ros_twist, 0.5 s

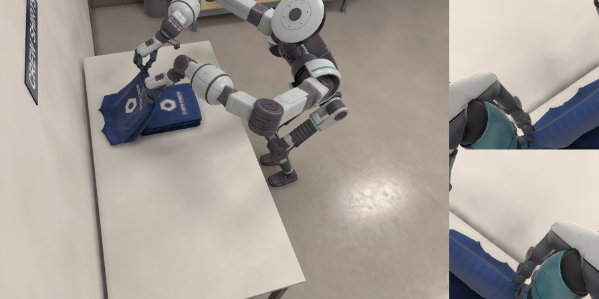R 857 -164 234, 20 0 -98, 97 11 20, 0, tips 23 53 152, 33 70 155, 5 67 153. L 856 47 234, 21 0 -98, -98 6 -21, 0, tips 23 -52 152, 32 -70 155, 5 -65 152. Base. Camera 931 1247 1509, -21 -54 -82, -96 28 6

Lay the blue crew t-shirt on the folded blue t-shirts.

right_twist: {linear: {x: -0.073, y: 0.001, z: -0.048}, angular: {x: 0.00, y: 0.00, z: 0.00}}
right_gripper: {position: 0.000}
right_thumb: {thumb_x: 0.000, thumb_y: 0.000, thumb_z: 0.000}
right_index: {index_x: 0.000, index_y: 0.000, index_z: 0.000}
right_middle: {middle_x: 0.000, middle_y: 0.000, middle_z: 0.000}
left_twist: {linear: {x: -0.072, y: 0.001, z: -0.049}, angular: {x: 0.00, y: 0.00, z: 0.00}}
left_gripper: {position: 0.000}
left_thumb: {thumb_x: 0.000, thumb_y: 0.000, thumb_z: 0.000}
left_index: {index_x: 0.000, index_y: 0.000, index_z: 0.000}
left_middle: {middle_x: 0.000, middle_y: 0.000, middle_z: 0.000}
cmd_vel: {linear: {x: 0.000, y: 0.000}, angular: {z: 0.000}}
